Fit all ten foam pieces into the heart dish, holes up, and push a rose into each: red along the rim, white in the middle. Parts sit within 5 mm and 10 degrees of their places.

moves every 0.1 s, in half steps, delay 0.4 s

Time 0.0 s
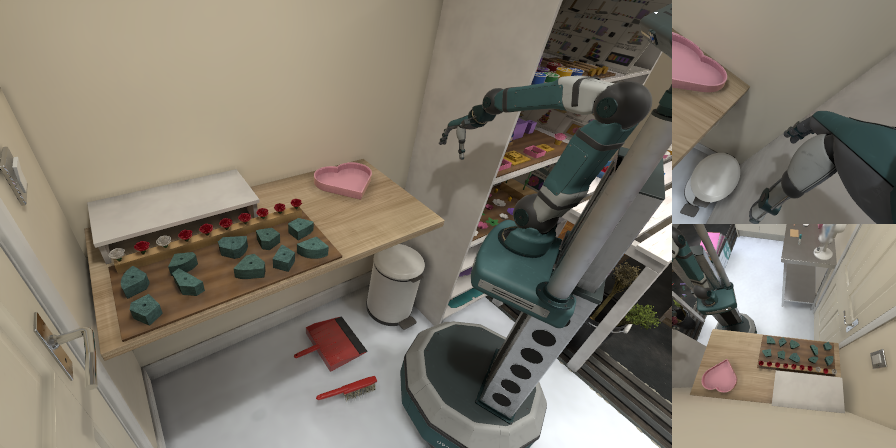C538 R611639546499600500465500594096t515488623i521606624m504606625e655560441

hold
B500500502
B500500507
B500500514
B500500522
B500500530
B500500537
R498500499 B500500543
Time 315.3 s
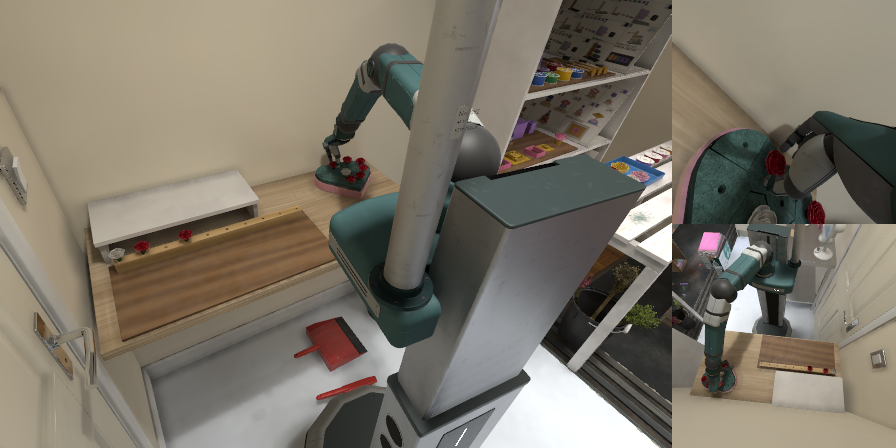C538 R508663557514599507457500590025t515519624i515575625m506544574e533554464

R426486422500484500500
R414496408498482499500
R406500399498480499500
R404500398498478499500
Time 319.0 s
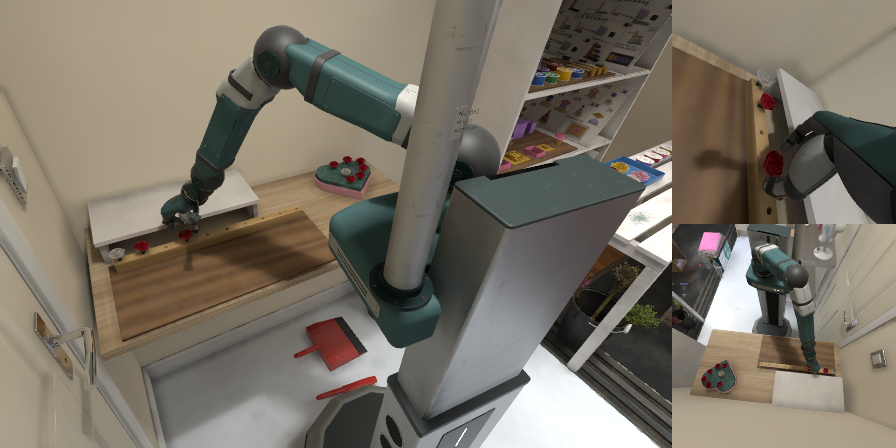C538 R404664447504599515402500521029t515516624i515578625m506544574e479540415

Rt500512500i500489500
hold
Rt500504500i500495500
Rt500501500m500500498
R500494500m500500497
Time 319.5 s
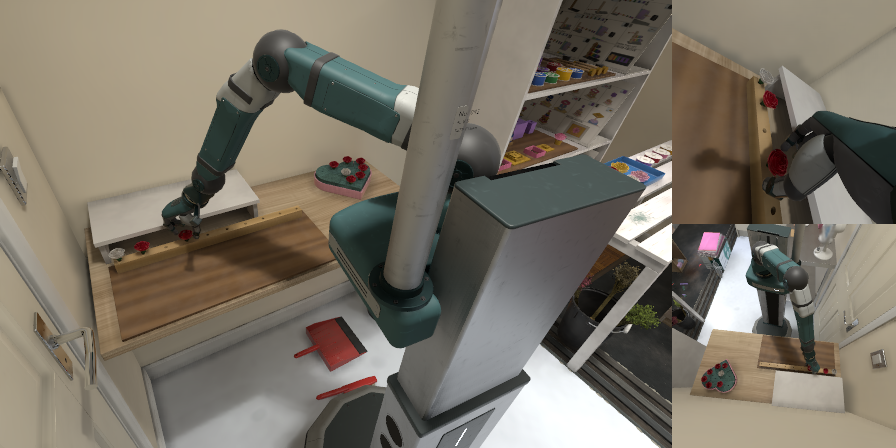C538 R404665447503599515402500521029t515516624i515577625m506544574e479541416

R500484500t501504499i501496499m500500497
R500470500i500496499m500500497
R500452500t501503500
R500440500
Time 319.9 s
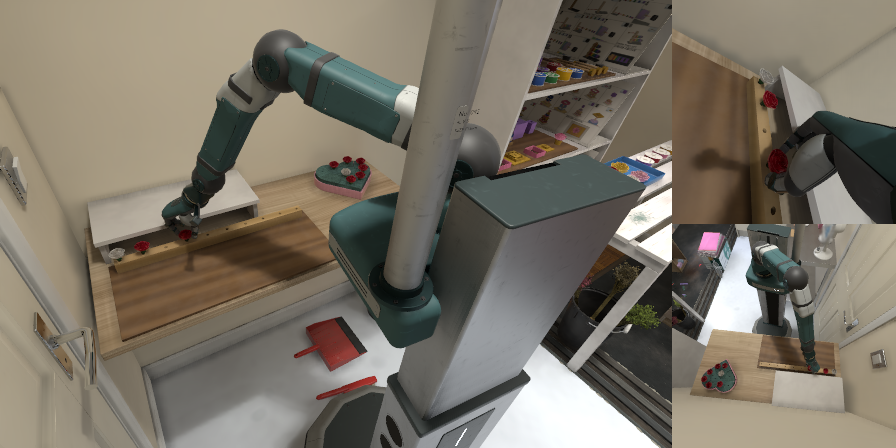C538 R404665447504599515402500521020t515522624i515572626m506544573e479541416

R500434500t500503500m500500499
R513436512500504500500
R536444532500508500500
R563460558500514500500
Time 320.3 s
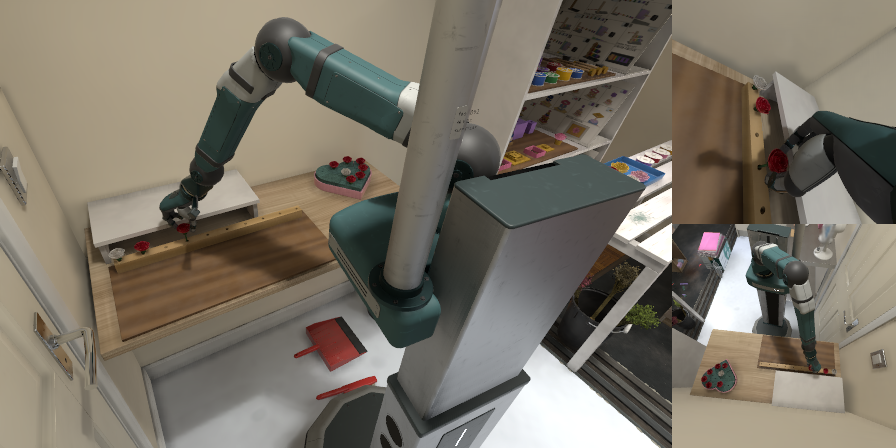C538 R404656447503599515402500521019t515523624i515570625m506544570e481534414

R586482580498520499500
R597496592499524497500
R601500597501524498500
R603500598500524500500
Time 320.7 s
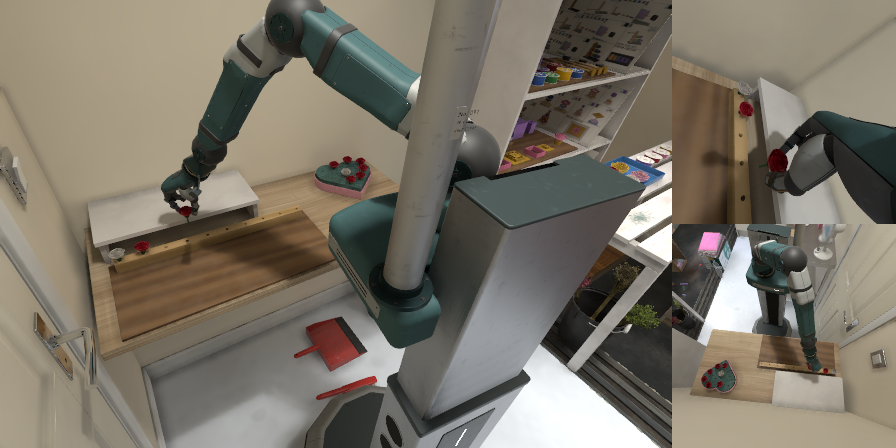C538 R409646451503599515403500525019t515523624i515570625m506544569e485526415

R605500599500526500500
R603500598500526500500
R604500600501526498500
R604500600501526498500
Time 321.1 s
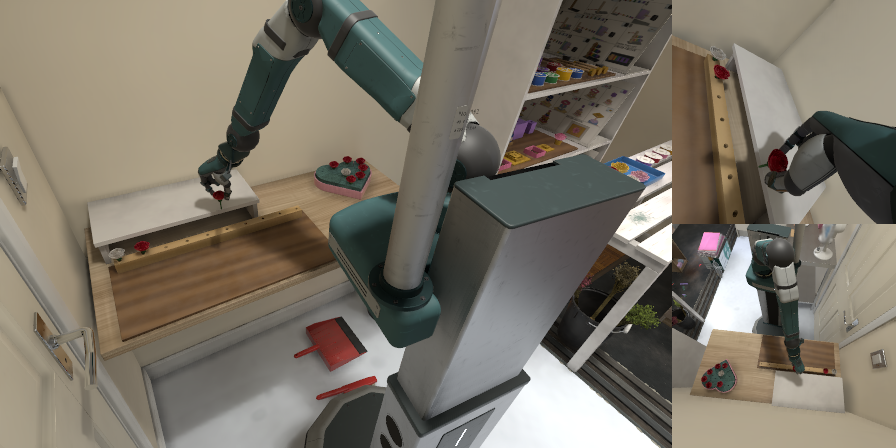C538 R429644469506599514408500540018t515523624i515570625m506544569e494520423

R605500599500526500500
R606500597500526500500
R606500597500526500500
R605500599500526500500
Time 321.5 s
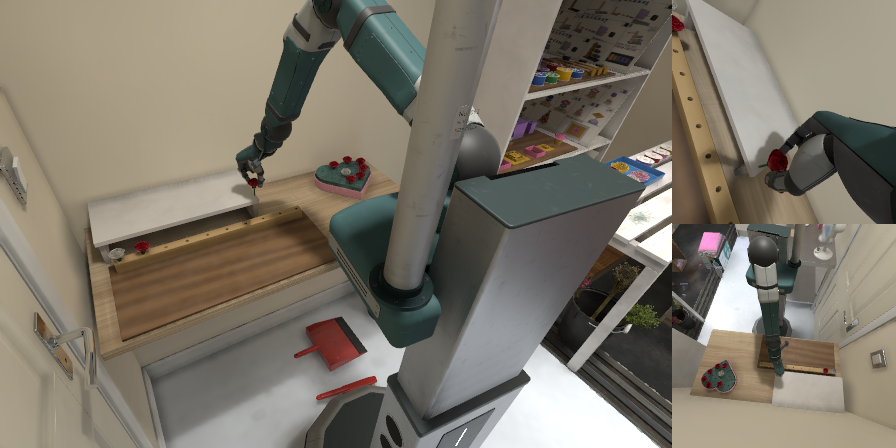C538 R449644488509599513418500557018t515524624i515570625m506544569e503518432

R605500599500526500500
R606500597501524498500
R606498597503524499500
R604500596502524501500
